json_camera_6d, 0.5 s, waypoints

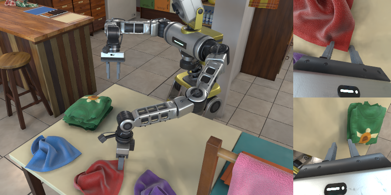R -164 -104 1236, -3 97 24, -100 -3 4, 36. L -107 266 1038, -14 86 49, -5 -50 86, 48. Base. Camera 1659, 1 -83 -56
{"right": {"position": [-0.164, -0.104, 1.236], "rotation": [-0.042, 0.242, -0.969, -0.999, -0.035, 0.035], "gripper": 0.036}, "left": {"position": [-0.107, 0.266, 1.038], "rotation": [-0.989, -0.099, -0.112, -0.047, -0.504, 0.863], "gripper": 0.048}, "base": [0.000, 0.000, 0.000]}

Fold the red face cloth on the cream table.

{"right": {"position": [-0.164, -0.104, 1.236], "rotation": [-0.043, 0.243, -0.969, -0.999, -0.035, 0.035], "gripper": 0.036}, "left": {"position": [-0.107, 0.273, 1.035], "rotation": [-0.989, -0.099, -0.111, -0.046, -0.507, 0.861], "gripper": 0.039}, "base": [0.000, 0.000, 0.000]}
